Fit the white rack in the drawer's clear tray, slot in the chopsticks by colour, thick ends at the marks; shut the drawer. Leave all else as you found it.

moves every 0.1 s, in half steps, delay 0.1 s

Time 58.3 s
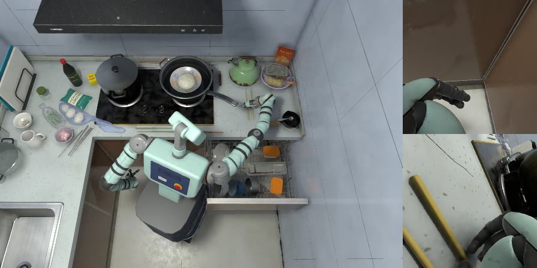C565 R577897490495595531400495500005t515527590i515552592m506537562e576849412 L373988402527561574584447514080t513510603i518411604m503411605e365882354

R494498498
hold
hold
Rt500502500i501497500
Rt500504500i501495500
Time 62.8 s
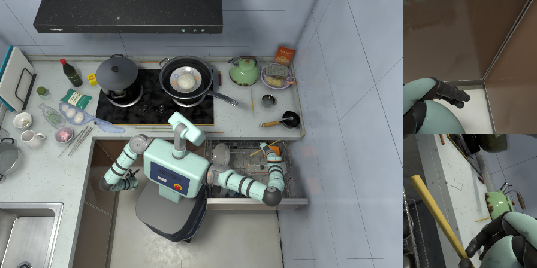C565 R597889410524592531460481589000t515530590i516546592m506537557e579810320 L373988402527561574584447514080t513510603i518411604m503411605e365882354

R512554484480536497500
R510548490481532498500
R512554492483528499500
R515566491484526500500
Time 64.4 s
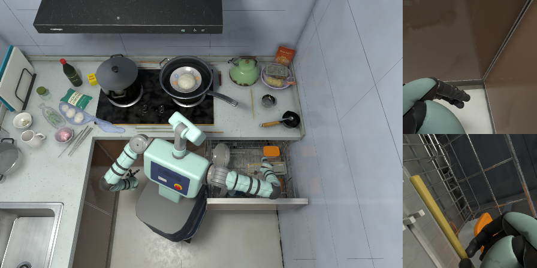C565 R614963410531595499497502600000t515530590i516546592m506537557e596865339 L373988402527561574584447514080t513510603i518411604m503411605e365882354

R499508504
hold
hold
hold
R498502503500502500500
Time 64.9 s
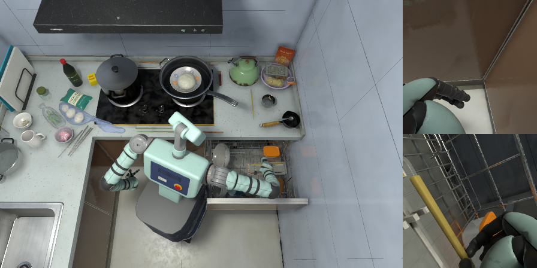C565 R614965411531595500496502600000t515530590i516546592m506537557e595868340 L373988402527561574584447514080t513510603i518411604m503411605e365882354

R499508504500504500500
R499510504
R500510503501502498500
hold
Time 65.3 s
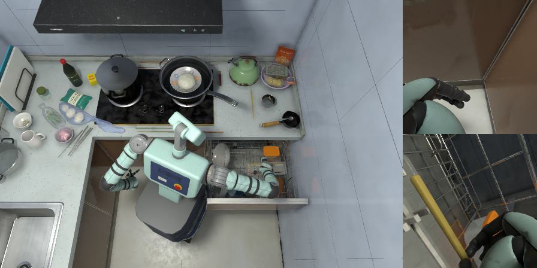C565 R614967412531595499498502600000t515530590i516546592m506537557e595870341 L373988402527561574584447514080t513510603i518411604m503411605e365882354

R498498499
hold
hold
R500496500498502499500
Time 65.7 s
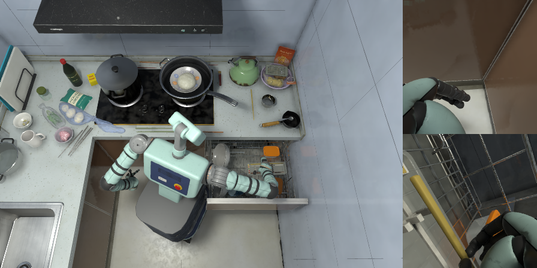C565 R614968412532595499499501600000t515530590i516546592m506537557e594872340 L373988402527561574584447514080t513510603i518411604m503411605e365882354

R501498498
hold
R498496499
hold
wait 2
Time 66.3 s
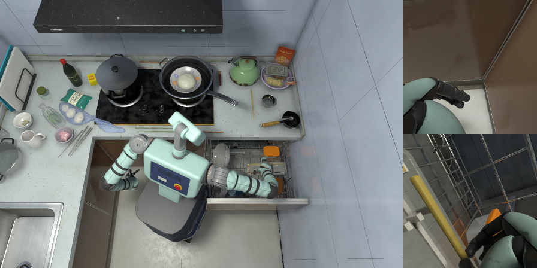C565 R614968412532595498499502600000t515530590i516546592m506537557e594872341 L373988402527561574584447514080t513510603i518411604m503411605e365882354

Rt500501500i500499500
Rt500499500i500501500
Rt500498500i500502500
Rt500498500i500502500
Rt500497500i500503500
Ri499504500m500500502
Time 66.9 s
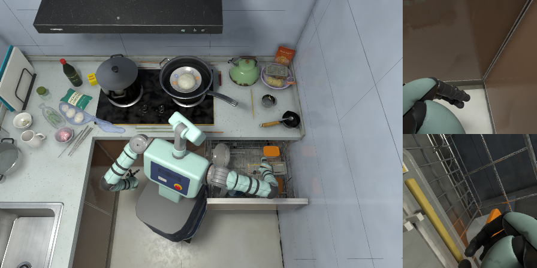C565 R614968412532595498499502600001t514528591i515548592m506537557e594872341 L373988402527561574584447514080t513510603i518411604m503411605e365882354

Rt500499500m500500504
Rm500500504
Rm500500503
hold
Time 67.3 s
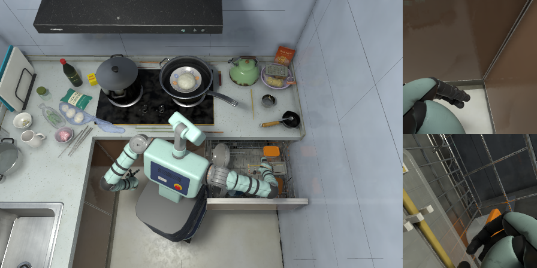C565 R614968412532595498499502600005t514527591i515552592m506536560e594872341 L373988402527561574584447514080t513510603i518411604m503411605e365882354

R498494499
R498490499m499500501
R498482499
R498476499m500500501
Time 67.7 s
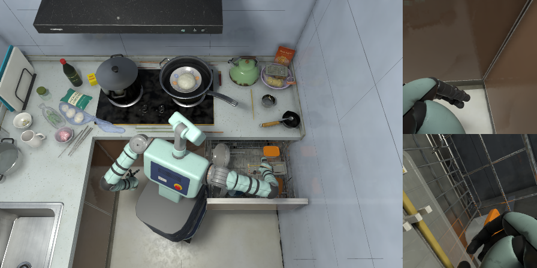C565 R614967412532595498499502600005t514527591i515552592m505536562e594871341 L373988402527561574584447514080t513510603i518411604m503411605e365882354

R498468499
R500460500
R507452501
R516448500
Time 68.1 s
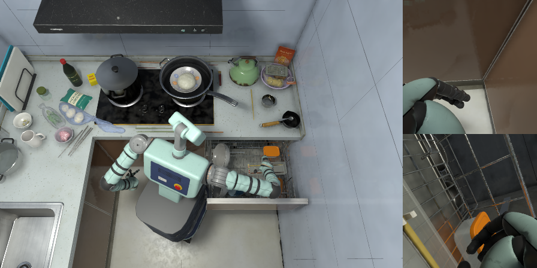C565 R615960412532595498500502600005t514527591i515552592m505536562e596865340 L373988402527561574584447514080t513510603i518411604m503411605e365882354

R511466499
R503486500
hold
hold
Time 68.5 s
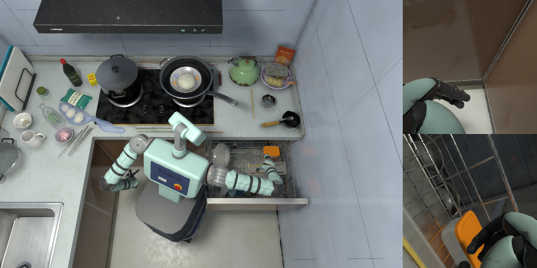C565 R617955412532595498499502600005t514527591i515552592m506536562e597859340 L373988402527561574584447514080t513510603i518411604m503411605e365882354

R500478497
R499454494
R501426493500504500500
R502404491499508502500
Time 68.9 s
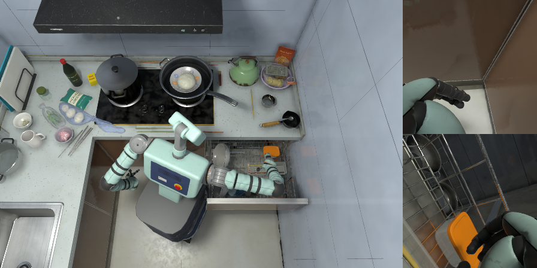C565 R617948411532595498500502600005t514527591i515552592m506536562e598855339 L373988402527561574584447514080t513510603i518411604m503411605e365882354

R505390491500514503500
R508384493502522504500
R507386498502528504500
R505388504502532504500
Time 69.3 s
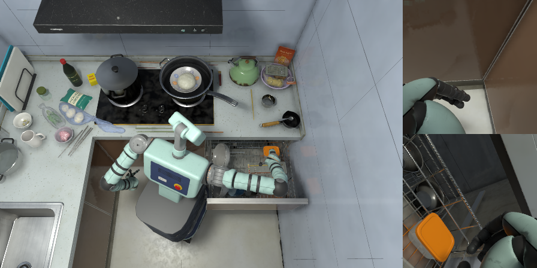C565 R619921410529595494517501599005t514527591i515552592m506536562e595830335 L373988402527561574584447514080t513510603i518411604m503411605e365882354

R505392509502532504500
R508394516502530504500
R508394525503532505500
R505394532505532507500
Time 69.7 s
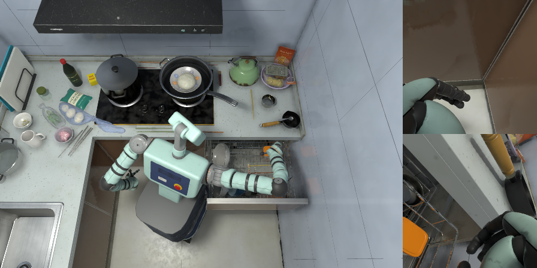C565 R621901413525596489537500593005t514527591i515552592m506536562e591822333 L373988402527561574584447514080t513510603i518411604m503411605e365882354

R502402540505530507500
R501410547505530507500
R500420554505530507500
R497430559505528507500e529544554
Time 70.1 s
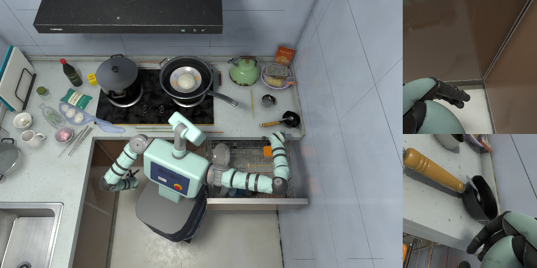C565 R621878424516598488561500580005t514527591i515552592m506536562e594825337 L373988402527561574584447514080t513510603i518411604m503411605e365882354

R493440566508528506500
R489446575509528505500
R482458583509528505500
R477466589511530506500
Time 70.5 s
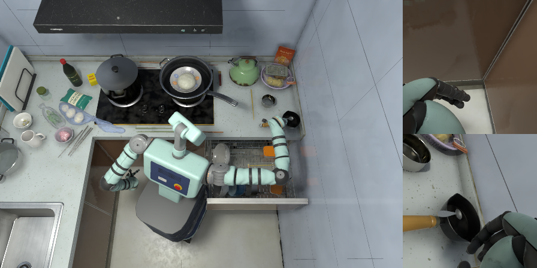C565 R619868439509599491575499567005t514527591i515552592m506536562e598832350 L373988402527561574584447514080t513510603i518411604m503411605e365882354

R474478594513532506500
R467488596516532505500
R461498597519532505500
R457506596519532505500
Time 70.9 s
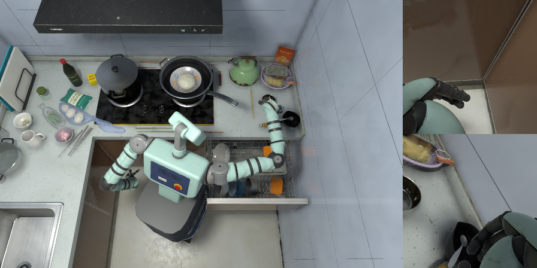C565 R613864460501600501588498547005t514527591i515552592m506536562e597838374 L373988402527561574584447514080t513510603i518411604m503411605e365882354

R451518594520534503500
R448528591523534503500
R444536586524534502500
R442544579524532502500
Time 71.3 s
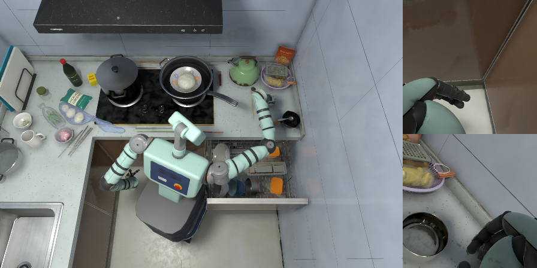C565 R602869482500599516598497522005t514527591i515552592m506536562e590842395 L373988402527561574584447514080t513510603i518411604m503411605e365882354

R441554571521526499500
R444562558517520498500
R456562539511514499500
R471558523507508498500
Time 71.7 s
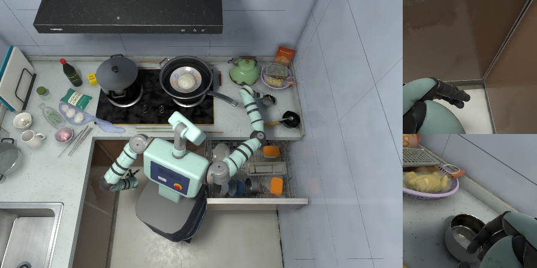C565 R589881497504596528600495503005t514527591i515552592m506536562e579848410 L373988402527561574584447514080t513510603i518411604m503411605e365882354

R484544510
R493528502
R498512499
hold
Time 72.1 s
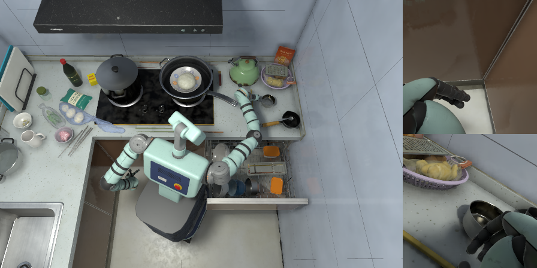C565 R586890500505595530600495500005t514527591i515552592m506536562e575853413 L373988402527561574584447514080t513510603i518411604m503411605e365882354

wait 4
R501498496
hold
hold
hold
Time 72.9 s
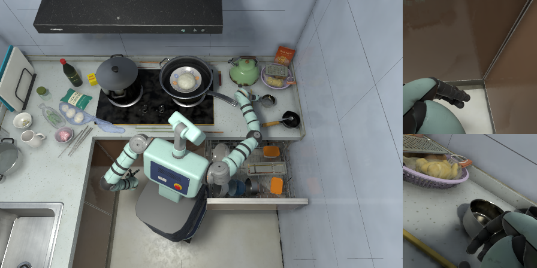C565 R587890500505595530600495500005t514527591i515552592m506536562e575854413 L373988402527561574584447514080t513510603i518411604m503411605e365882354

R500506497502502501500
R500516497
R500520497
R500520497
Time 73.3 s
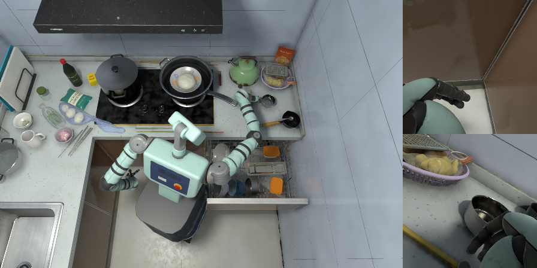C565 R587893500505595531600495500005t514527591i515552592m506536562e575855412 L373988402527561574584447514080t513510603i518411604m503411605e365882354

R500516497e499504502
R500512497e499500502
R500506497
R500502497
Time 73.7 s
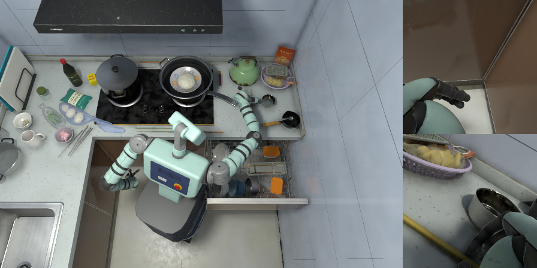C565 R587897500505595531600495499005t514527591i515552592m506536562e575856412 L373988402527561574584447514080t513510603i518411604m503411605e365882354

hold
R498498499
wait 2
Rt500502500i500496499
Rt500504500i501494500
hold
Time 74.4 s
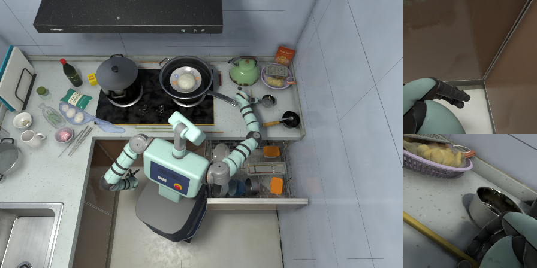C565 R587897500505595531600495500004t514527590i515551592m506536562e575856412 L373988402527561574584447514080t513510603i518411604m503411605e365882354

Rt500503500i501495500
Rt500498500i500499499
R500498497t500501499i500497498m500500499
Rt500502498i500496497m500500497
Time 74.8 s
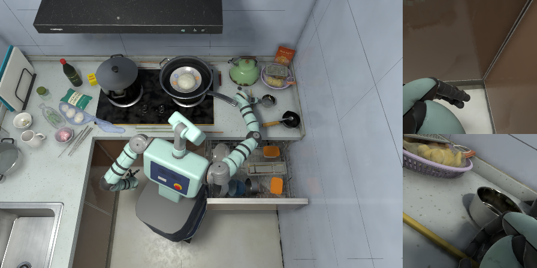C565 R587897500505595531600495500000t515529590i516547592m506536562e575856412 L373988402527561574584447514080t513510603i518411604m503411605e365882354

R500500497i501497498
Rt500504499i500497499m500500497
Rt500503499m500500497
hold
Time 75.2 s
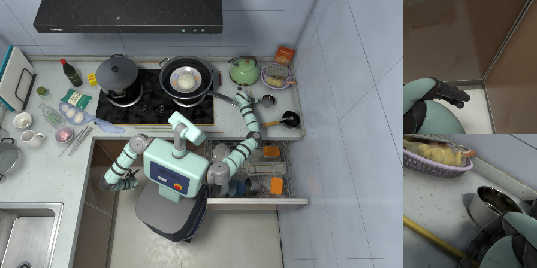C565 R587898500505595531600495500000t515530590i516546591m506536559e575856412 L373988402527561574584447514080t513510603i518411604m503411605e365882354

Rt500503499i501496498m500500497
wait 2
R500492497i500497498m500501498
R501486498i500497499m500501499
R501478498t500502500
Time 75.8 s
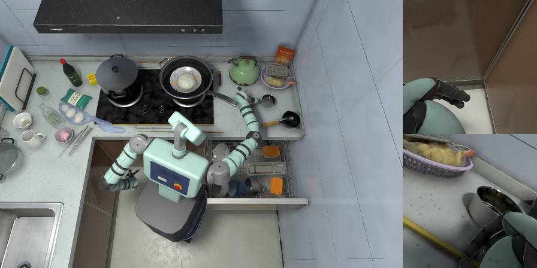C565 R587897500505595531600495500000t515530590i516546592m506537555e575856412 L373988402527561574584447514080t513510603i518411604m503411605e365882354

R500470497i500498499m500500501
R498464496m500500502
R501454496
R514424488502496504500
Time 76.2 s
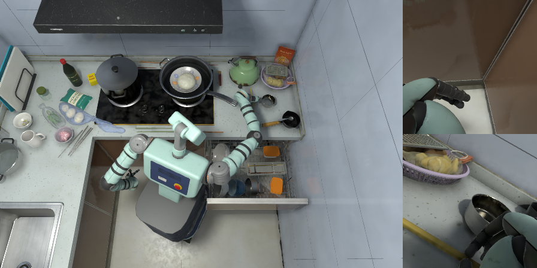C565 R587892499505595531600495500000t515530590i516546592m506537555e575854412 L373988402527561574584447514080t513510603i518411604m503411605e365882354

R528398474501490508500
R539402454502480514500
R547422438502474520500
R547440425501468524500
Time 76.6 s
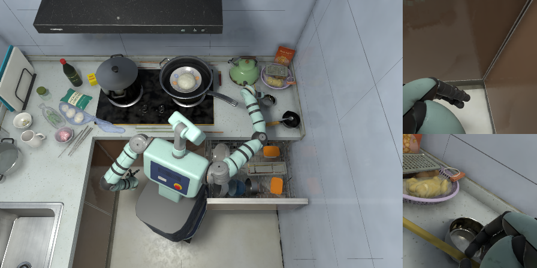C565 R592873494496595532600501508000t515530591i516546592m506537556e582846405 L373988402527561574584447514080t513510603i518411604m503411605e365882354

R541454417502464527500
R532464408499464527500
R525472402497462526500
R518482397497460526500
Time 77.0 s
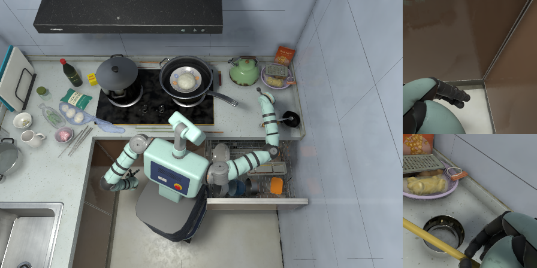C565 R600863476471591528592519533000t515530591i516546592m506537556e594843385 L373988402527561574584447514080t513510603i518411604m503411605e365882354

R514492393496462525500
R508502391494462521500
R502512392492462519500
R499524399493464515500
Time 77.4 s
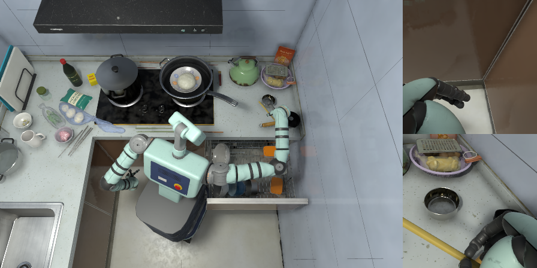C565 R603861452450585515575534557000t515530591i516546592m506537556e599841362 L373988402527561574584447514080t513510603i518411604m503411605e365882354

R498536406494466511500
R497546413494468508500e488470432
R496552422496470505500
R495560432496472502500
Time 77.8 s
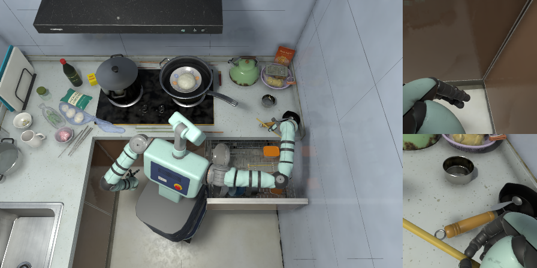C565 R602869431441581497555542572000t514530591i516546592m506537556e598835344 L373988402527561574584447514080t513510603i518411604m503411605e365882354

R497568439498474499500
R501576447502476497500
R502580453504476495500
R504588460506474492500
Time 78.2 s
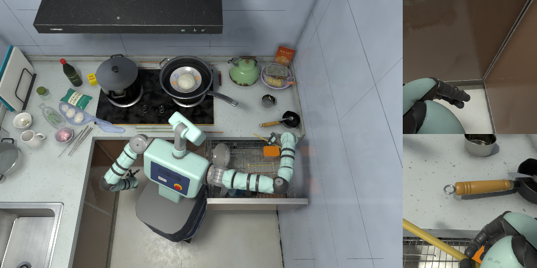C565 R602884418444581485539542582000t514530591i516546592m506537556e594827336 L373988402527561574584447514080t513510603i518411604m503411605e365882354

R506596467509474489500
R508602473513476487500
R511604480518476487500
R511604486521476486500
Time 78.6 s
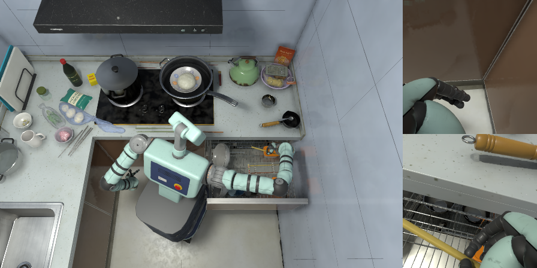C565 R604906410453586481525533591000t514530591i516546592m506537556e595832335 L373988402527561574584447514080t513510603i518411604m503411605e365882354

R513604490522478485500
R515600497524478486500
R516596500526480487500
R516594502524484489500
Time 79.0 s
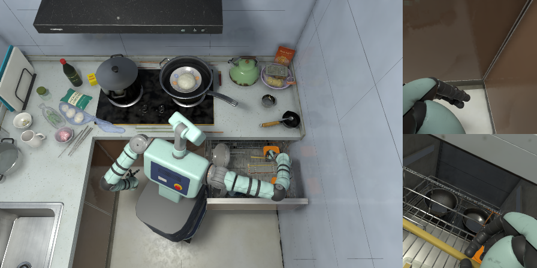C565 R607930408464593489510515598000t514530591i516546592m506537556e596851332 L373988402527561574584447514080t513510603i518411604m503411605e365882354

R518590507522486492500
R517586508518488494500
R515580510512492494500
R511564509508496496500
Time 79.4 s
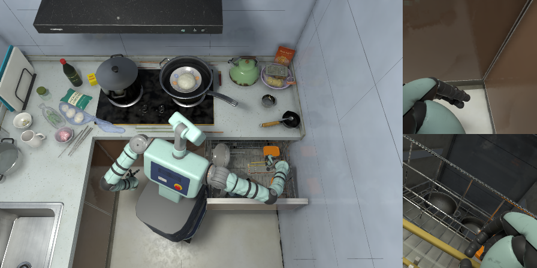C565 R612952410470595501499498600000t514530591i516546592m506537556e591876334 L373988402527561574584447514080t513510603i518411604m503411605e365882354

R507548508e486540537
R503532505
R500516503
R499506502t501503498
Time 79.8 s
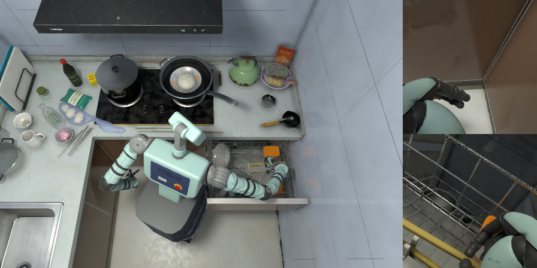C565 R614965411470595504497495600000t514530591i516546592m506537556e587887342 L373988402527561574584447514080t513510603i518411604m503411605e365882354

hold
hold
R498496499
hold
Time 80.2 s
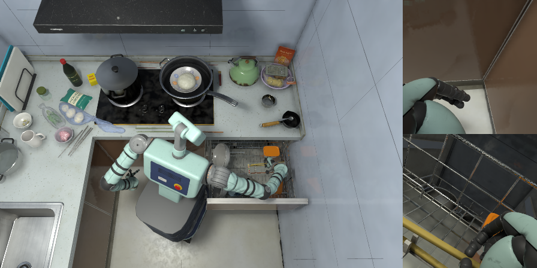C565 R614965412471596504497495600000t515530590i516546592m506537556e587887342 L373988402527561574584447514080t513510603i518411604m503411605e365882354

hold
R499496502
R499494502
hold
